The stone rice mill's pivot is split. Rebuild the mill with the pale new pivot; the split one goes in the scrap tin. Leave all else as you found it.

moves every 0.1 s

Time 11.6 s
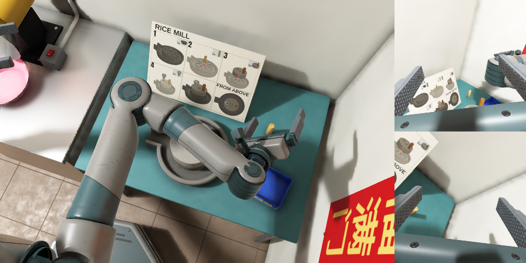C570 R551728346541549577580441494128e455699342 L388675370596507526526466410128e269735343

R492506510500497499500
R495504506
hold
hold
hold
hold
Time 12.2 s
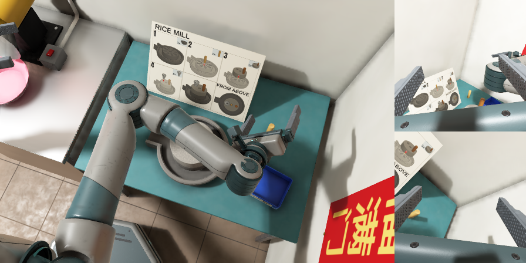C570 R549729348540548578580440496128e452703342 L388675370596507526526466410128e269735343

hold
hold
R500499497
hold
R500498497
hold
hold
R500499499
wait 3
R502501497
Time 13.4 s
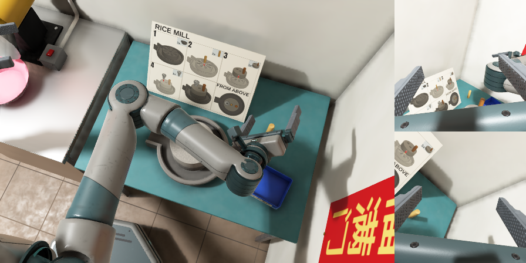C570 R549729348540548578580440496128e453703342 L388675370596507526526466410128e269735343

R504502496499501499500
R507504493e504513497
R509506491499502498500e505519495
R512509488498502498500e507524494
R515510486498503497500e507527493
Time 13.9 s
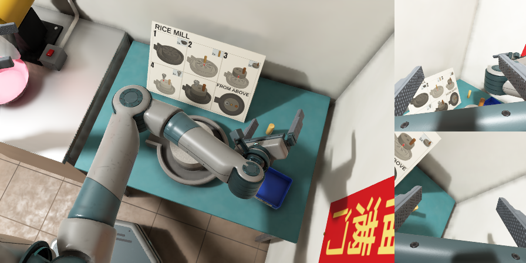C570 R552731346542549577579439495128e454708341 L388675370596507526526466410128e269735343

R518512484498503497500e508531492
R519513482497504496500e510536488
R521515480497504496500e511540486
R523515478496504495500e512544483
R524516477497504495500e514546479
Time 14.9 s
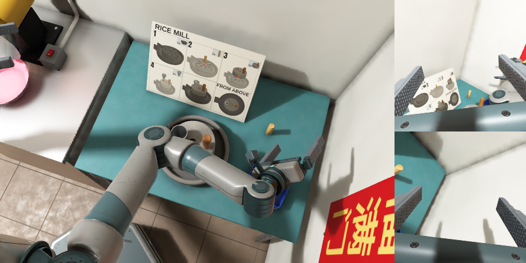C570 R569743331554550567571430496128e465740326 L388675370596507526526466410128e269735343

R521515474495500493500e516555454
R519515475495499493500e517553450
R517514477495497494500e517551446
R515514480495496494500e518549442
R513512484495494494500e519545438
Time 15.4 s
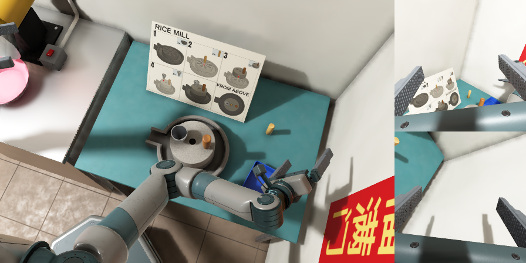C570 R577749321557551564564423503128e473760307 L388675370596507526526466410128e269735343

R510511488495492494500e520542434
R506511493495489495500e521536431
R501512498495487496500e523531429
R496512503495484497500e524525427
R491515506494482499500e526520426
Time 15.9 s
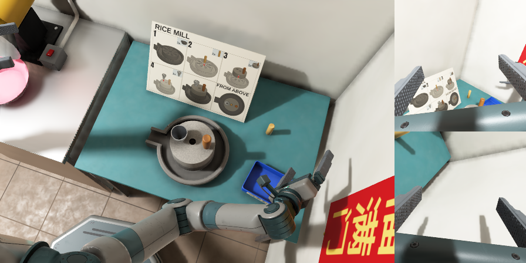C570 R579754320550552569558420518128e481774281 L388675370596507526526466410128e269735343

R486517508494481501500e527513426
R481522508493480504500e527508428
R476525506493480506500e526502430
R473529503492481508500e526498432
R470532500492482510500e525494435
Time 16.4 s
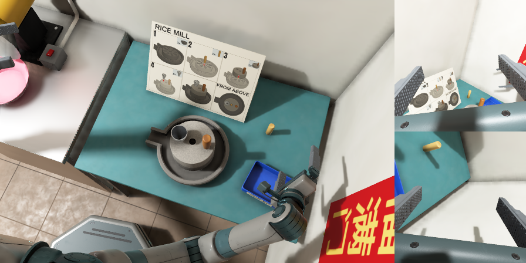C570 R571763323529562573555427540128e491778253 L388675370596507526526466410128e269735343

R468533496491483511500e524490439
R467534493491484512500e522487444
R467534489490486513500e521484449
R468533486490487513500e519483453
R469531484490489513500e518482458
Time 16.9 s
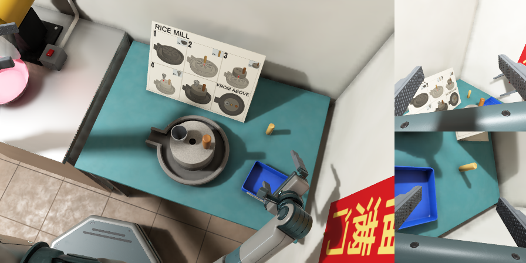C570 R559777320504574567556442560128e499773232 L388675370596507526526466410128e269735343

R471529483491490513500e516482463
R474526482491492512500e515483468
R476523482492494511500e513484472
R479519483492495510500e512485476
R482516484493496509500e510487481
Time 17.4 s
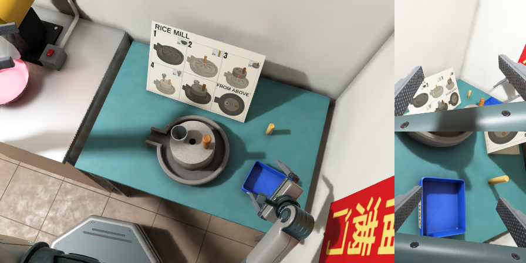C570 R551786314488580559557457570128e505767219 L388675370596507526526466410128e270735343

R485512487495497507500e509488485
R488510489496498506500e506491489
R491506492497498504500e504494493
Re503496496
hold
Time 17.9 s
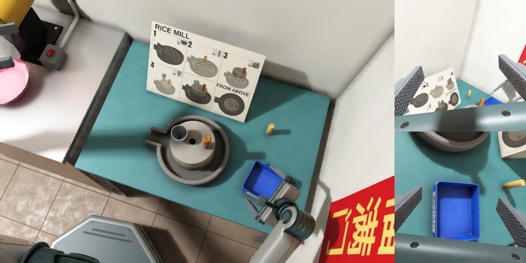C570 R546790310480582554558466574128e507764214 L388675370596507526526466410128e270735343

hold
hold
R499499499
hold
R498499499
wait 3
R497492497 L507511497501501501500
R494485494500499501500 L517524496502503503500
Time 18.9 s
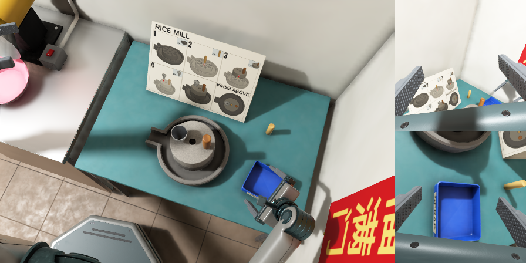C570 R546790310480582553558466574128e507764214 L389675370596507526526466410128e270735343

R491477491 L528539493503505505500
R489472489499498502500 L536548492503507507500
R487467489499498503500e511486493 L541555491504509509500
R486463490498497504500e518476488 L543558491505510510500
R482461493498495505500e524469487 L543560491506512511500
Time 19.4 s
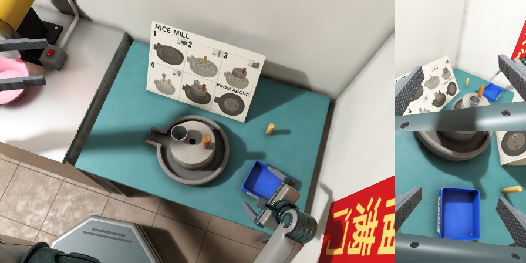C570 R542780307477582552557468576128e510760211 L402693368597515517521473406128e278742342

R480461497497494506500e529461487 L543561491506512512500
R478464505497493508500e530463498 L543561491506513513500
R477469513497492510500 L543561492507513514500
R477478520496491511500 L543561492507514515500
R478486526496491511500 L543561492507514515500
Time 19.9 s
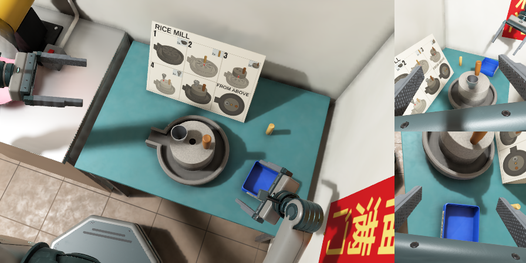C570 R536769308466582547553476581128e520747210 L418714365596529504510482402128e289746345

R479494530496491511500 L542561492507515515500
R480500532496491510500 L541561492508515515500
R481505533497491510500 L541561492508515515500
R481509534497492509500 L541561492508514515500
R482512534497493509500 L541561492507514515500
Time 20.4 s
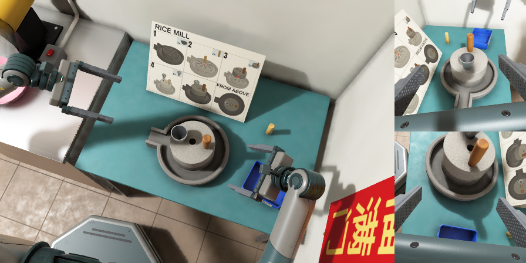C570 R527768321448578536545489589128e527742224 L436740362586549488490493401128e305745349

R482515533497493508500 L540561492507514515500
R482517531497494507500 L539561493507513514500
R481518529498494507500 L538561492507513514500
R481517525498495506500 L538560492507511513500
R481516522499496505500e495507530 L536557492506510511500
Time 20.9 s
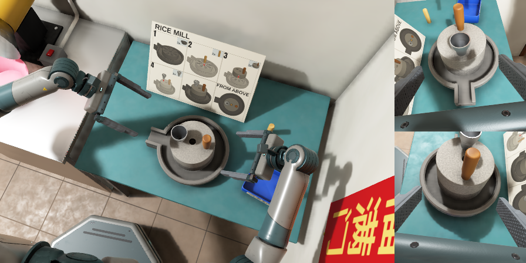C570 R521775333437573527537497593128e527743240 L452764360573565479473498404128e324743351

R483514517499497504500e497502521 L531550493505508509500
R485512512499498503500e499500514 L525540494504506507500
R490507507e500499509 L515526496503504504500
hold
L502505499
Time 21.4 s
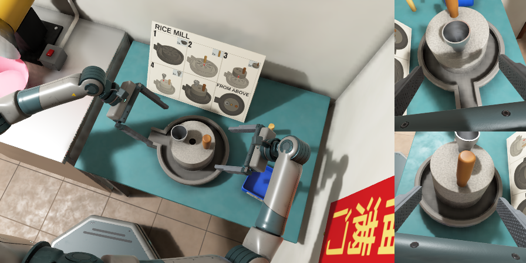C570 R516780338433571524534500594128e526744245 L462779358565572476465500406128e337743349

hold
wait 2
R499499499
hold
L498497498
hold
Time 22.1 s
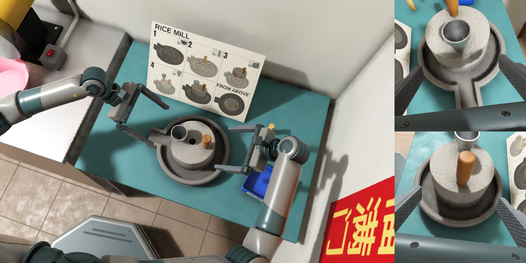C570 R516780338433571524535500594128e526744245 L462780358565573476465500406128e338743349

hold
hold
hold
R496509500 L502509498
R494520501 L506520497
R490531503 L511531494
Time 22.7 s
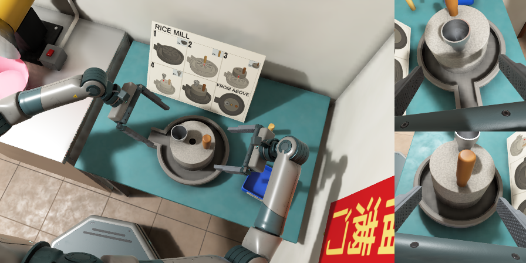C570 R515782339433571524534500594128e526745245 L462782358565573476465500406128e338744348

R487537504 L516537493
R482540505 L519539492
R478539506 L521538492
R477533507 L522534491
R477526507 L521527491
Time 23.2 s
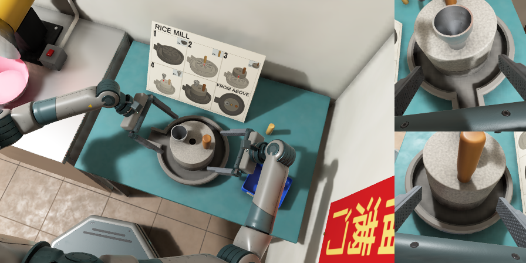C570 R510795341433570524534500594128e521752246 L469795356564572476465500406128e346749342

R479516507 L519517492
R481508506 L517508492
R482502506 L515503493
R482500505 L515500493
R483499504 L514499494
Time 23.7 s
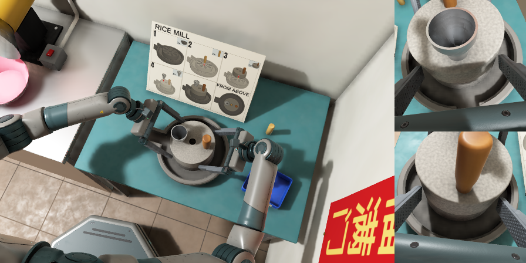C570 R503801343434571524534500594128e518755247 L477801353565573476466500406128e353749339

R484499505 L514499493
R483499505
hold
L514499492
hold
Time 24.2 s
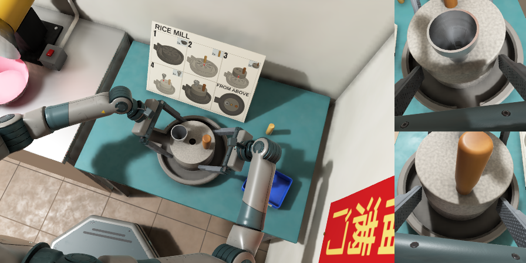C570 R503801343436573524535500594128e518755247 L477801353563574477465500406128e354748340

hold
R482493505 L515491492
R482486506 L516483491
R482476506 L516473491
R482466505 L516463491
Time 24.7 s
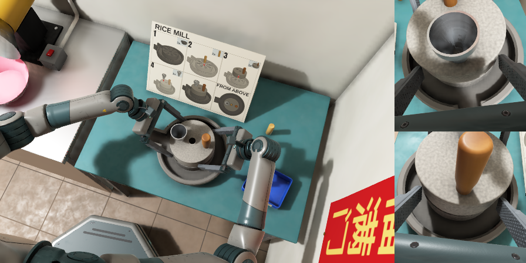C570 R503799344437574523535501594128e519754247 L477800354560576477465499406128e354747341

R482459504 L517454489
R481456503 L516449489e510489503
R479459503 L513451489
R474461504 L509453490
R462466509503501505500 L497458495498501493500
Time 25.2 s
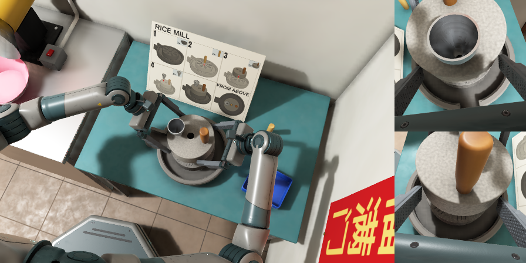C570 R501786344437574523535501594128e522750246 L475787354560577477465499406128e353742344

R449471513503502505500 L484463500498502493500
R436477518503504505500 L472469506498504493500
R429482522503504506500 L465476510498504493500
R426487525503505506500 L462482513498505493500
R425491527504505506500e473528523 L461487514498505493500
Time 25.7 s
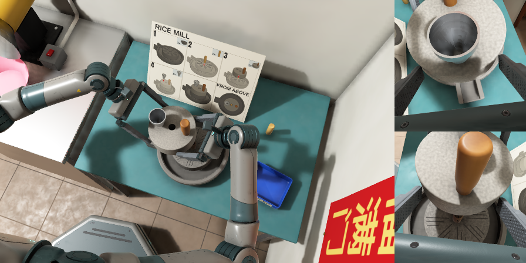C570 R484781350439575527541501591128e520753249 L458782361558577473459499409128e340740350

R426495527504505506500e470530524 L462491514498505493500
R426498528504505506500 L462495514498505493500
R427501528504505506500 L462499514497505494500
R427504529504505506500 L462503514497505494500
R429508529504505506500 L464507514498505494500
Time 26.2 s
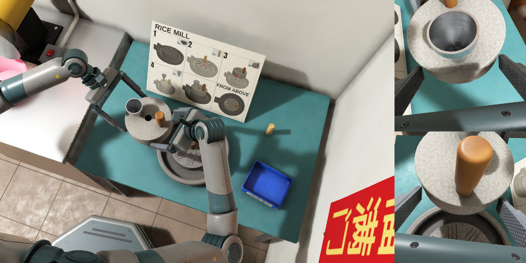C570 R462785358442575531548501588128e511761256 L438784371557576469453499412128e325740352

R430512529505504506500 L465513513498505494500
R433517528505504506500 L468518512498505494500
R437522528505504506500 L471524511498505494500
R442528526505504506500 L476531509
R449533525 L482536507497504495500
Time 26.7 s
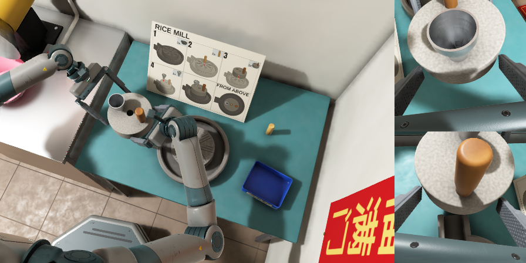C570 R444797366444575534553500585128e499770262 L421796381555576466448500415128e316742351

R457536521504503506500 L491539502
R466535518 L499539498
R474531514 L506534494
R479524511 L511528491498501495500
R482518509 L514522489
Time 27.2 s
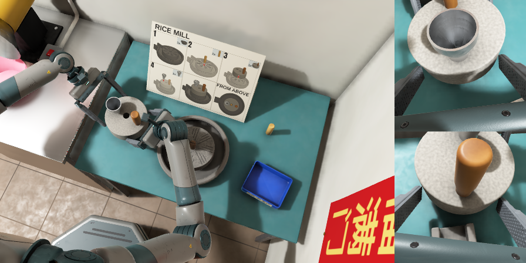C570 R438814370444575535554501584128e490776263 L415812385554576464446499416128e318746349

R483515508 L515519487
R484512508 L516516487
R484509508 L516513487
R485503508 L517507487
hold
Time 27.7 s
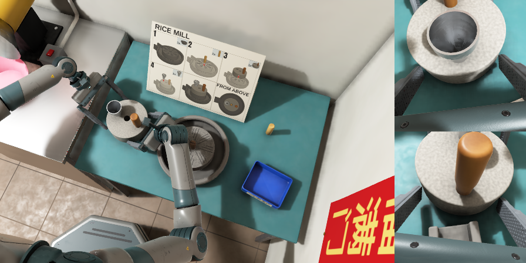C570 R438819370443574536554500584128e487778261 L415819385555576465446500416128e321749347

hold
hold
hold
R490500504 L510500491
R495499501 L502500496
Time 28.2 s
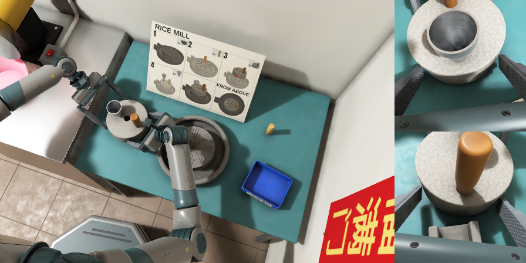C570 R438820370442573537554500584128e487778261 L415819385556575464446500416128e322749347

R503499496 L495500502
R510497492 L488500506
R514484490501502501500 L487499507
R517468490501504501500
R519451489501506501500 L493497502
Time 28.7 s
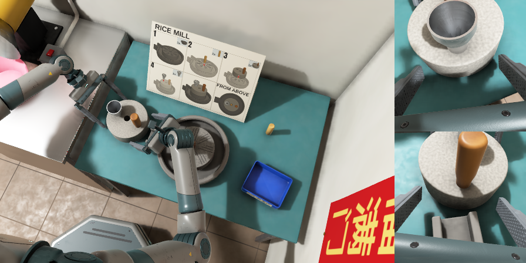C570 R441816368441571539555500583128e490778257 L412820387557573463446500416128e322749347

R523442487501508501500
R531440482501511500500
R537442478501513501500
R543447473501515501500
R548453469501516501500
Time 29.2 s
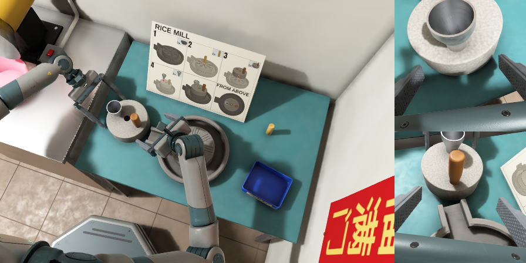C570 R455793361448570549569500573128e499773248 L411820387557573463446500416128e321748347

R553460466501517501500
R556467464502518501500
R559476462502520501500
R560484461502521501500
R560494463502522501500
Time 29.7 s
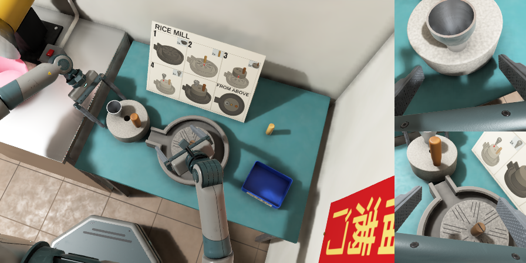C570 R477783347461568562585500553128e507767227 L411820387557573463446500416128e321748347

R557503465501522501500
R546514474501520501500
R532520483501517500500
R518518492
hold
